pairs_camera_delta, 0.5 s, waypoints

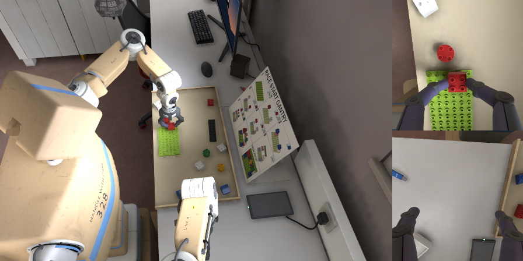R 24 332 947, 0 60 80, -12 -79 60, 126, tips 0 -74 146, 0 74 147. L -115 -25 1347, -1 48 88, 99 -9 6, 25, tips 0 21 145, 0 -21 146. Base. Camera 1110, -1 -60 -80

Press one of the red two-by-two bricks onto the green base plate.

R: position x=+0 y=+0 z=+0 | L: position x=-1 y=+3 z=+5 rotation rx=-0.1 ry=-0.4 rz=-0.4 grip=-15 thumb thumb_x=+0 thumb_y=-27 thumb_z=-12 index index_x=+0 index_y=+38 index_z=-21 | base forward=+0 left=+0 turn_left=+0.0
